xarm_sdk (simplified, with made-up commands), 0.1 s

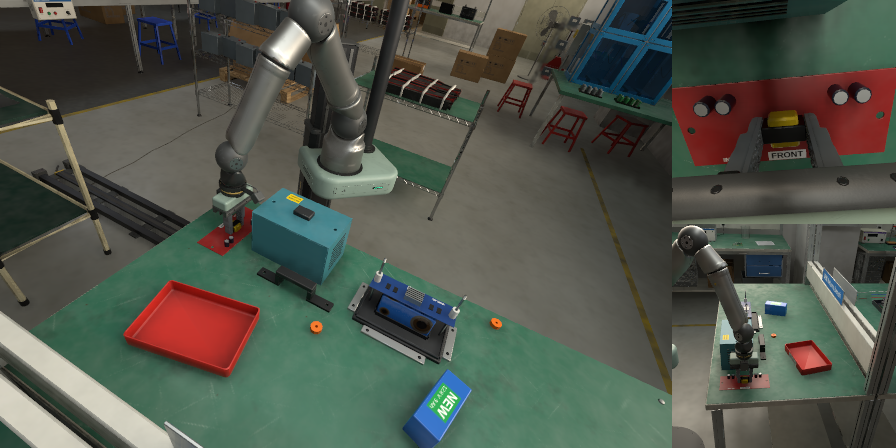R 211 -390 17, 0 1 -100, 66 -75 0, 37. Base. Camera 949 -491 662, -67 39 -63, 37 91 17
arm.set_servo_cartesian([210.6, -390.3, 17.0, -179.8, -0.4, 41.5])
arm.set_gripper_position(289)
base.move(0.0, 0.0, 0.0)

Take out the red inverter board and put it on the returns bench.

arm.set_servo_cartesian([210.5, -390.4, 14.5, -179.9, -0.4, 41.4])
arm.set_gripper_position(0)
